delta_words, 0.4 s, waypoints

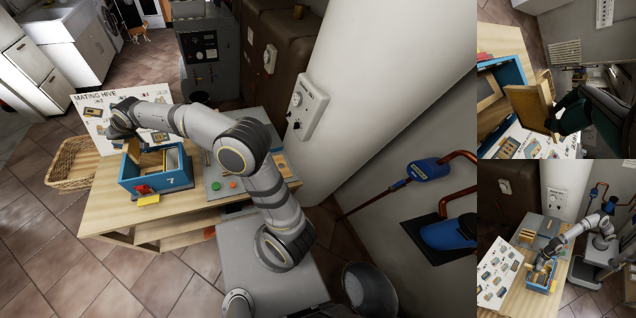R -394 431 404, -14 82 56, -97 0 -24, 6, tips 14 27 104, 13 53 105, 5 38 53. Base. Camera 694, 0 81 58, 100 0 0

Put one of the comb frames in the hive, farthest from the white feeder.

R left 29 down 10 near 41 tipaway 0 close 6t501510497i502490497m500500500 B500500500
